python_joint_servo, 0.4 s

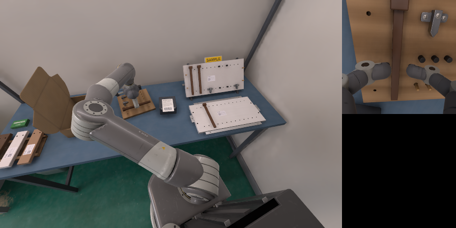R joints -53 64 -70 88 42 80 -52, 692 122 54, 10 0 -99, 99 3 10, 22, tips 0 -24 158, 30 125 157, 0 21 160, -30 123 159. Torso joints 735. Base. Head -23 53. Camera 9 128 747, 56 -24 -79, -39 -92 0
arm.servo_j([-0.917, 1.125, -1.223, 1.528, 0.741, 1.402, -0.907])
arm.gripper.move(0.022)
arm.move_thumb(0.000, -0.024, 0.158)
arm.move_index(0.030, 0.125, 0.157)
arm.move_middle(0.000, 0.021, 0.160)
arm.move_ring(-0.030, 0.123, 0.159)
torso.move(0.735)
base.move(0.000, 0.000, 0.000)
head.move(-0.398, 0.919)

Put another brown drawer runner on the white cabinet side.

arm.servo_j([-0.909, 1.147, -1.196, 1.539, 0.787, 1.363, -0.902])
arm.move_thumb(0.000, -0.023, 0.158)
arm.move_index(0.030, 0.124, 0.157)
arm.move_ring(-0.030, 0.125, 0.156)
head.move(-0.396, 0.919)
